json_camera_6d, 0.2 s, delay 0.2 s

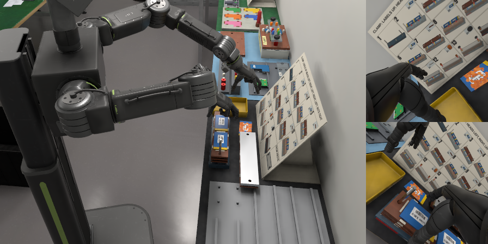R 147 -23 1326, -1 78 63, 99 7 -8, 81, tips 13 -10 103, 19 89 104, 6 90 105, -9 33 55, -18 32 50. L 251 -128 1406, 1 78 63, -99 -6 9, 81, tips 13 10 103, 20 -89 104, 5 -90 106, -8 -34 55, -18 -33 50. Base. Camera 899, -1 -78 -63
{"right": {"position": [0.147, -0.023, 1.326], "rotation": [0.110, -0.625, 0.773, 0.994, 0.074, -0.082], "gripper": 0.081, "thumb": [0.013, -0.010, 0.103], "index": [0.019, 0.089, 0.104], "middle": [0.006, 0.090, 0.105], "ring": [-0.009, 0.033, 0.055], "little": [-0.018, 0.032, 0.050]}, "left": {"position": [0.251, -0.128, 1.406], "rotation": [-0.113, 0.626, -0.772, -0.994, -0.063, 0.094], "gripper": 0.081, "thumb": [0.013, 0.010, 0.103], "index": [0.020, -0.089, 0.104], "middle": [0.005, -0.090, 0.106], "ring": [-0.008, -0.034, 0.055], "little": [-0.018, -0.033, 0.050]}, "base": [0.000, 0.000, 0.000]}

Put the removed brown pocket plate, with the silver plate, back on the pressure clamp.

{"right": {"position": [0.170, -0.009, 1.299], "rotation": [0.110, -0.625, 0.773, 0.994, 0.074, -0.082], "gripper": 0.073, "thumb": [0.013, -0.002, 0.104], "index": [0.020, 0.081, 0.105], "middle": [0.005, 0.081, 0.105], "ring": [-0.009, 0.033, 0.055], "little": [-0.018, 0.032, 0.050]}, "left": {"position": [0.250, -0.121, 1.399], "rotation": [-0.122, 0.624, -0.772, -0.992, -0.069, 0.101], "gripper": 0.072, "thumb": [0.013, 0.002, 0.105], "index": [0.020, -0.081, 0.105], "middle": [0.005, -0.083, 0.105], "ring": [-0.008, -0.034, 0.054], "little": [-0.018, -0.033, 0.049]}, "base": [0.000, 0.000, 0.000]}
